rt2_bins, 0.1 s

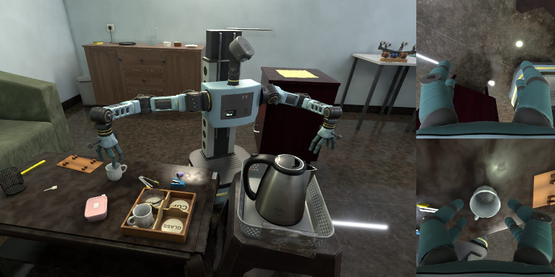R 186 -676 526, 0 0 -100, -81 -59 0, 72, tips 19 -44 131, 19 44 131, -19 44 131, -19 -43 131. L 353 445 464, 0 0 -100, 0 -100 0, 112, tips 19 66 131, 19 -66 131, -19 -66 131, -19 66 131. Base. Camera 1157 -583 1117, -82 33 -47, 36 93 2

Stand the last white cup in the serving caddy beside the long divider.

0 128 128 120 128 128 128 93 128 128 128 128 128 128 128 128 128 128 128 128 128 128 128 128 128 128 0 128 128 128 128 128 128 128 128 128 128 128 128 128 128 128
